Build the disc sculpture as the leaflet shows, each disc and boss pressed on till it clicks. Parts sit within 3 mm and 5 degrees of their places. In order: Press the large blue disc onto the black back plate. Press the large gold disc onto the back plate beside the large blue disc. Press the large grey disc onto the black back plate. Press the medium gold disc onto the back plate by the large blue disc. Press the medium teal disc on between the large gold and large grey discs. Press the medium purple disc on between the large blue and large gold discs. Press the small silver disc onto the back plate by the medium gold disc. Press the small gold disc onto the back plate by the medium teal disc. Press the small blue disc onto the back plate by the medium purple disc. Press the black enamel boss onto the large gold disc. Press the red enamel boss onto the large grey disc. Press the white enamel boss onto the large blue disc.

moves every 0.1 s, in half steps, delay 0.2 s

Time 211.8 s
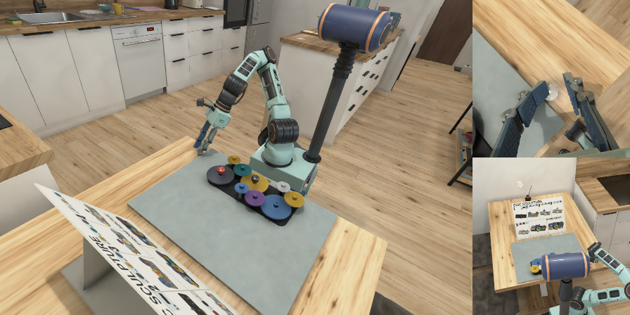C538 R475644451457588482463500593044e539581545

R500460500e499500499
R500470500e499502501
R500486500
hold
hold
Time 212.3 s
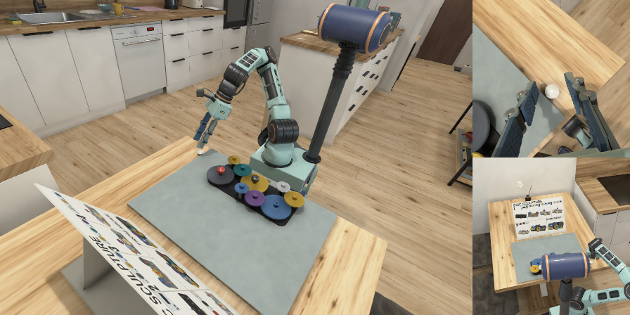C538 R475636450457588482463500593046e539580544

R500500500
hold
R500506497
R503520494
R504532493
R503542494
R503544497e494504503
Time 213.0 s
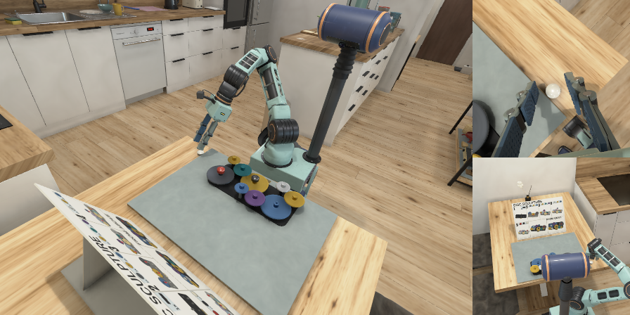C538 R476640449457588483463500593046e539579543

R501532499
R501520501
R500520503501500499460
R501520504504500499460
R500518506506500500460
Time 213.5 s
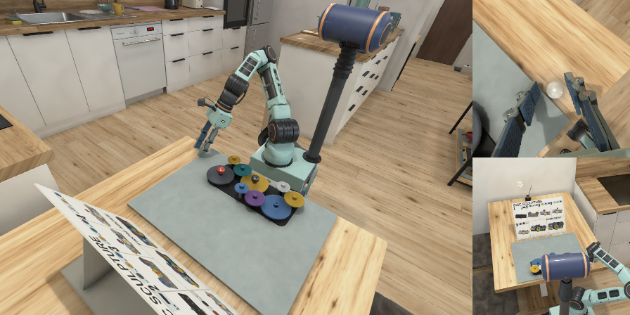C538 R476645448456588480462502593044e539581544

R499520510507500499463
R497522508
hold
hold
hold
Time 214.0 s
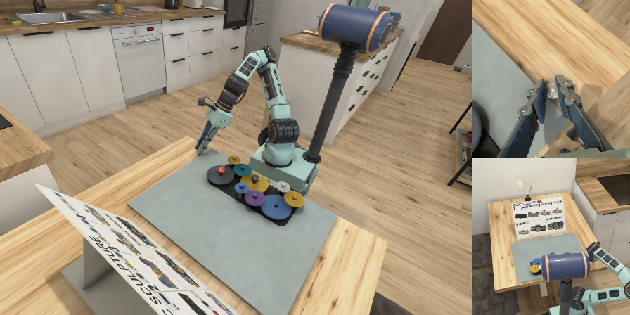C538 R476644449456588481462501592001e539580544

hold
hold
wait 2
R500522503501500499540
hold
hold
